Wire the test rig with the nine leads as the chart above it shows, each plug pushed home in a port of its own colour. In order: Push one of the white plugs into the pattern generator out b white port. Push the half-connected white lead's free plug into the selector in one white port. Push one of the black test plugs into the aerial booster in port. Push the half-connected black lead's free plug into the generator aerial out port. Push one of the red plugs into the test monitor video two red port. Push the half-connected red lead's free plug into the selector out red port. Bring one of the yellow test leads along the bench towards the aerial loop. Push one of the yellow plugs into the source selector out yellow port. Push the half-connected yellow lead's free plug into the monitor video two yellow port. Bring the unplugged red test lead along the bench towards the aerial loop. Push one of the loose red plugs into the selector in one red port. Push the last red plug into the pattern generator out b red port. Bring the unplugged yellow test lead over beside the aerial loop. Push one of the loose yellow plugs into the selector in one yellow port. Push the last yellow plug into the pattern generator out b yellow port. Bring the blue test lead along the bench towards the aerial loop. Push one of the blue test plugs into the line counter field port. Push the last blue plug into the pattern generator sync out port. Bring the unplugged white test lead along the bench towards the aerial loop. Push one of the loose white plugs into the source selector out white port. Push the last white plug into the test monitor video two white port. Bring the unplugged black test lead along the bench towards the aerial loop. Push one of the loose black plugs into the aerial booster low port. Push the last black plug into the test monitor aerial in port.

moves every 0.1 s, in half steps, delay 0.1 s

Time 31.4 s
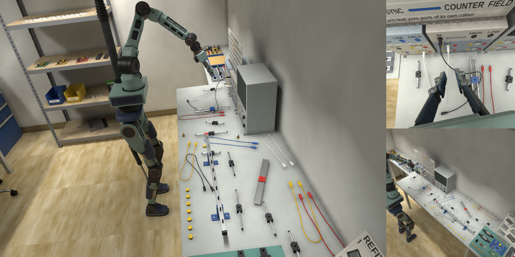C533 R511690712540592505528493404026e411575718

R464522456491452515500e536474439
R463518460493448514500e534472431
R463512462494446510500e528472431
R458508467496442507500e519474431
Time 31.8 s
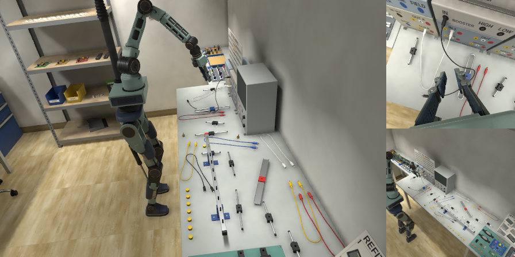C533 R503695703528595512561491421026e418569705

R455502477499438504500e512474429
R448496497505438505500e507476430
R436490525512436505500e501478434
R428484550516440506500e496482443
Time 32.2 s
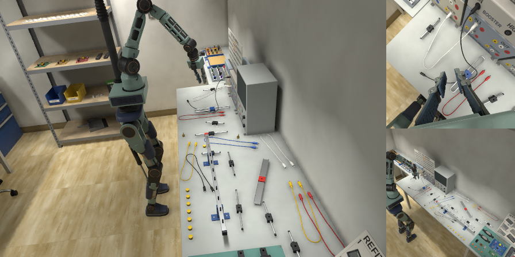C533 R492694700517596524590495457026e421564690

R425480561519444508500e492486453
R430474557518450506500e491488459
R435470552517454504500e489488464
R445470541515462502500e490490470
